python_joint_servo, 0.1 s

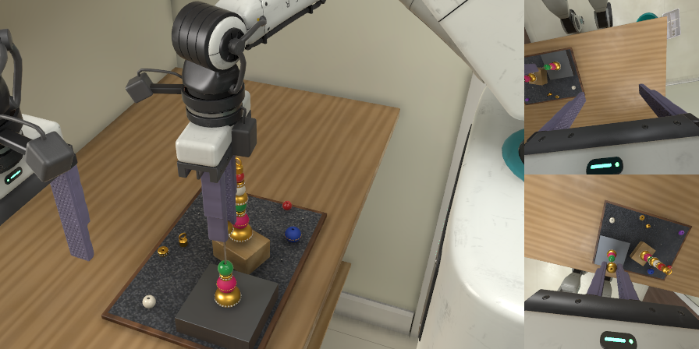R joints 116 27 -105 104 -67 83 64, 416 -88 193, 0 0 -100, 13 -99 0, 24. L joints 117 29 -100 82 -67 97 -127, 497 148 267, 0 0 -100, 0 100 0, 128. Torso joints 334. Base. Camera 147 403 692, 32 -73 -60, -92 -39 -1
right.servo_j([2.032, 0.478, -1.828, 1.810, -1.177, 1.450, 1.123])
right.gripper.move(0.024)
left.servo_j([2.044, 0.500, -1.747, 1.431, -1.169, 1.685, -2.222])
left.gripper.move(0.128)
torso.move(0.334)
base.move(0.000, 0.000, 0.000)

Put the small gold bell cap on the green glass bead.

right.servo_j([2.026, 0.478, -1.832, 1.815, -1.185, 1.442, 1.127])
right.gripper.move(0.021)
